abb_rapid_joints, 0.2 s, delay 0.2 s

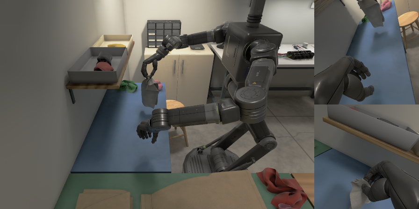R joints 71 27 -70 105 41 -71 76, 518 17 1063, 8 36 -93, 99 8 11, 1, tips 16 43 121, 21 59 125, 4 59 124, -13 55 122, -27 58 110. L joints 69 62 -86 73 123 -52 -67, 505 364 913, 2 -4 -100, -50 86 -5, 25, tips 15 -27 124, 21 -66 126, 4 -67 125, -13 -67 122, -27 -69 109. Torso joints 369. Base. Camera 480 1033 1538, -1 -84 -55, -100 1 0
T_ROB_R: MoveAbsJ [71.2,26.7,-70.5,105.0,41.4,-70.9,76.2], vmax, fine, tool0;
T_ROB_R: g_MoveTo 1.1;
T_ROB_R: Set_thumb [16.4,42.9,121.3];
T_ROB_R: Set_index [20.8,59.2,125.0];
T_ROB_R: Set_middle [4.2,58.9,124.4];
T_ROB_R: Set_ring [-12.8,55.1,122.0];
T_ROB_R: Set_little [-27.1,57.8,109.6];
T_ROB_L: MoveAbsJ [69.5,62.2,-85.9,72.8,122.7,-51.7,-67.2], vmax, fine, tool0;
T_ROB_L: g_MoveTo 24.6;
T_ROB_L: Set_thumb [15.0,-27.0,124.3];
T_ROB_L: Set_index [21.1,-66.4,125.6];
T_ROB_L: Set_middle [4.0,-66.8,125.4];
T_ROB_L: Set_ring [-12.7,-67.3,122.1];
T_ROB_L: Set_little [-27.2,-68.9,109.0];
Set_torso [369.2];
Set_base [0.0,0.0,0.0];

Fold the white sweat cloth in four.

T_ROB_R: MoveAbsJ [74.3,34.4,-64.0,109.7,49.9,-70.6,71.8], vmax, fine, tool0;
T_ROB_R: g_MoveTo 0.0;
T_ROB_R: Set_thumb [16.3,47.9,119.5];
T_ROB_R: Set_index [20.5,53.2,123.0];
T_ROB_R: Set_middle [4.3,56.9,123.6];
T_ROB_R: Set_ring [-12.8,55.0,121.9];
T_ROB_R: Set_little [-27.0,57.8,109.6];
T_ROB_L: g_MoveTo 24.7;
T_ROB_L: Set_thumb [15.2,-27.6,124.3];
T_ROB_L: Set_middle [4.0,-66.1,125.3];
T_ROB_L: Set_ring [-12.7,-67.3,122.0];
T_ROB_L: Set_little [-27.1,-68.3,109.0];
